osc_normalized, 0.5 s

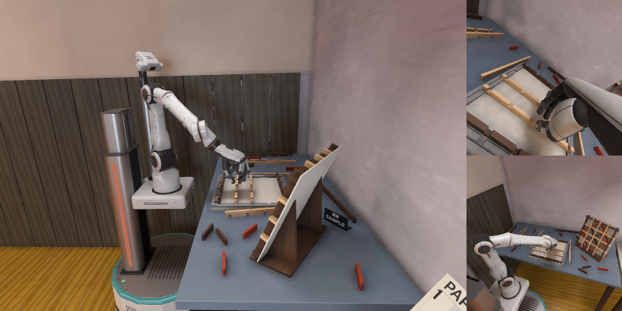R 467 -212 76, 9 0 -100, 100 5 9, 11, tips 21 51 176, 33 84 178, 9 82 177, -13 59 82, -33 59 74. Base. Camera 504 -1375 554, -4 96 -29, 100 3 -3

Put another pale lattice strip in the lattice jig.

[0.139, 0.656, 0.049, 0.000, 0.004, 0.539, 0.81, -0.001, -0.009, 0.000, 0.000, 0.000, 0.000, 0.000, 0.007, 0.003, -0.001, -0.001, 0.025, 0.010, -0.008, 0.038, 0.000, 0.000, 0.000]
